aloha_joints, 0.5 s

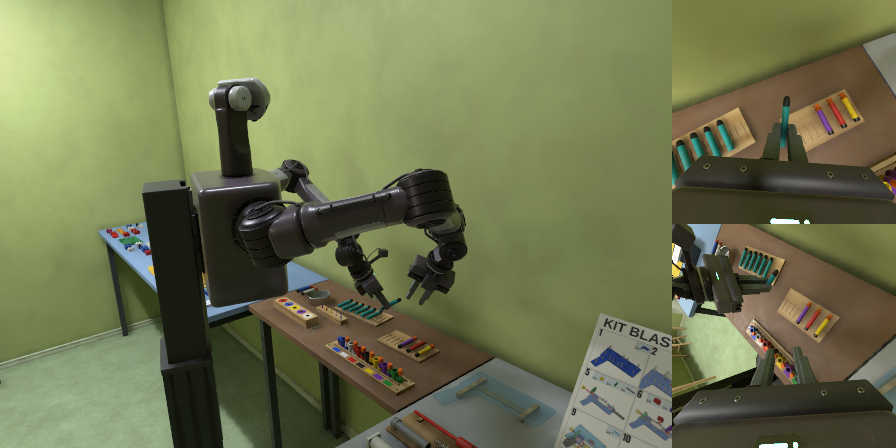R joints 107 31 -123 93 -39 37 106, 493 -38 207, -19 52 -83, 78 -44 -45, 26. L joints 95 47 -125 117 -40 -37 -43, 493 155 107, 52 -8 -85, -19 -98 -2, 9. Torso joints 730. Base. Camera -94 -1100 741, 32 91 -26, 94 -34 -5
[1.657, 0.813, -2.175, 2.042, -0.694, -0.638, -0.752, 0.08, 1.875, 0.546, -2.151, 1.616, -0.681, 0.652, 1.850, 0.24, 0.730, 0.000, 0.000, 0.000]

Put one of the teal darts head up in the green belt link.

[1.501, 0.840, -2.208, 2.191, 0.044, -0.825, -1.838, 0.08, 1.758, 0.663, -2.101, 1.584, -0.548, 0.787, 1.809, 0.24, 0.729, 0.000, 0.000, 0.000]
